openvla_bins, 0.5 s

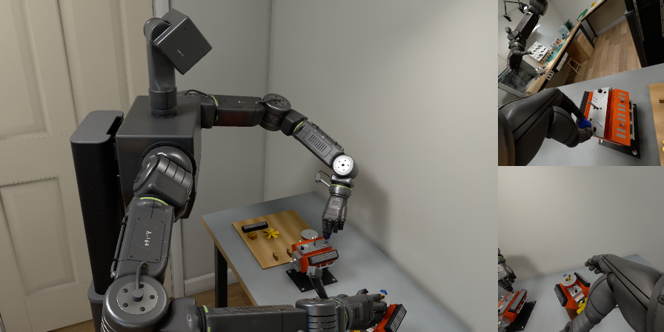R 202 271 943, -3 15 99, 100 0 3, 81, tips 12 -21 97, 17 101 98, 3 101 98, -11 101 96, -23 96 79. L 230 199 1357, -3 89 45, 38 -40 83, 6, tips 13 -26 104, 13 -52 105, 6 -38 54, -9 -35 48, -18 -34 44. Base. Camera 940, 2 -89 -45

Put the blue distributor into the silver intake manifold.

128 128 128 128 128 128 255 128 128 128 128 128 128 128 128 128 128 128 128 128 128 128 128 136 132 127 125 126 0 128 128 128 128 128 128 128 128 128 128 128 128 128 128 128 128 128 128
